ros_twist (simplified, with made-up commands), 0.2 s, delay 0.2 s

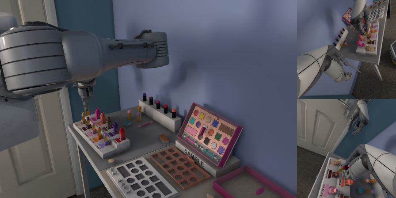R 469 276 132, 0 0 -100, 47 88 0, 6, tips 16 35 134, 17 64 135, 7 49 68, -11 46 60. L 524 501 161, 0 0 -100, -56 83 0, 14, tips 15 -29 135, 17 -73 135, 7 -47 80, -11 -43 71. Camera -79 -683 614, 64 66 -39, 71 -71 -3

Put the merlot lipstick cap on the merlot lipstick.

right_twist: {linear: {x: -0.007, y: 0.003, z: -0.016}, angular: {x: 0.03, y: -0.02, z: 0.00}}
right_gripper: {position: 0.000}
right_thumb: {thumb_x: 0.000, thumb_y: 0.005, thumb_z: 0.000}
right_index: {index_x: 0.000, index_y: 0.000, index_z: 0.000}
right_middle: {middle_x: 0.000, middle_y: 0.000, middle_z: 0.000}
right_ring: {ring_x: 0.000, ring_y: 0.000, ring_z: 0.000}
left_twist: {linear: {x: 0.000, y: 0.000, z: 0.000}, angular: {x: 0.00, y: 0.00, z: 0.00}}
left_gripper: {position: 0.014}
left_thumb: {thumb_x: 0.000, thumb_y: 0.000, thumb_z: 0.000}
left_index: {index_x: 0.000, index_y: 0.000, index_z: 0.000}
left_middle: {middle_x: 0.000, middle_y: 0.000, middle_z: 0.000}
left_ring: {ring_x: 0.000, ring_y: 0.000, ring_z: 0.000}
